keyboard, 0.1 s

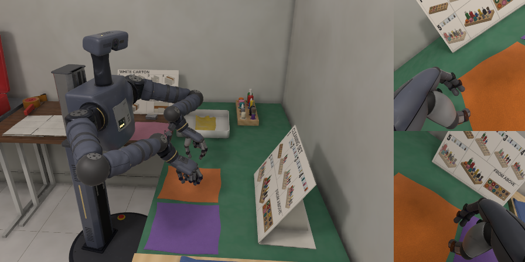R -35 758 1061, 4 99 10, 99 -3 -12, 33, tips 15 22 124, 24 70 125, 7 71 125, -10 40 66, -22 39 59. L -11 759 1259, 1 99 -11, -99 2 12, 34, tips 15 -22 124, 24 -71 125, 6 -71 126, -10 -40 66, -22 -39 59. Base. Camera 842, 0 45 89, 100 1 0

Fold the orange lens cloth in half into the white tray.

R> f7 L> f7 s1
